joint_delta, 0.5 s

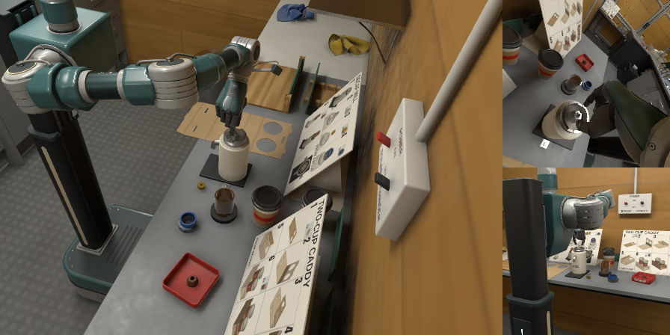R joints 102 -4 -104 78 -81 115 -10, 486 74 203, 0 -1 -100, -3 -100 1, 18, tips 15 23 124, 15 69 126, 7 43 69, -10 40 60, -22 40 54. Torso joints 691. Base. Camera 690 -745 912, -12 68 -72, 96 25 8

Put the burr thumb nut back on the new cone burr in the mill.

R507499496500507497498499t500501500i500500500m500500505r500500506l501499505 B500500500
